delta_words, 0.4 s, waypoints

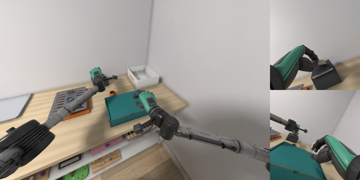R 13 339 351, -38 67 64, -17 -73 66, 10, tips 15 34 124, 23 60 125, 6 59 125, -10 40 66, -21 39 59. L -267 343 633, -21 65 73, 38 75 -55, 0, tips 15 -45 122, 23 -53 124, 6 -60 123, -9 -40 58, -21 -40 53. Base. Head -6 30. Camera 479, 1 61 79, 100 -1 0

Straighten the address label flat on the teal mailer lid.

R left 3 up 1 away 27 tipnear 9 ccw 2 tipleft 6 open 1t500500500i501500500m500500500r500500500l500500500 L right 44 up 14 near 48 tipaway 6 cw 4 tipleft 4t501491497i499506498m500504499r499499499l500499499 B500500500 E500500
